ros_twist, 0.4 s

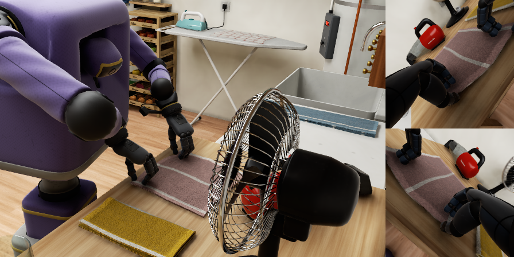R 322 -97 16, 5 -1 -100, 99 -16 5, 21, tips 16 21 106, 26 57 106, 7 57 106. L 383 73 17, 4 -4 -100, -85 53 -5, 20, tips 16 -21 106, 26 -56 106, 7 -56 106. Camera 653 -940 580, -20 89 -42, 97 24 4

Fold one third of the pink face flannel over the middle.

right_twist: {linear: {x: 0.003, y: 0.005, z: 0.000}, angular: {x: 0.00, y: 0.00, z: 0.00}}
right_gripper: {position: 0.006}
right_thumb: {thumb_x: 0.001, thumb_y: 0.010, thumb_z: 0.000}
right_index: {index_x: 0.000, index_y: -0.013, index_z: 0.000}
right_middle: {middle_x: 0.000, middle_y: -0.013, middle_z: 0.000}
left_twist: {linear: {x: 0.000, y: -0.006, z: 0.001}, angular: {x: 0.00, y: 0.00, z: 0.00}}
left_gripper: {position: 0.004}
left_thumb: {thumb_x: 0.001, thumb_y: -0.013, thumb_z: 0.000}
left_index: {index_x: 0.000, index_y: 0.015, index_z: 0.000}
left_middle: {middle_x: 0.000, middle_y: 0.015, middle_z: 0.000}
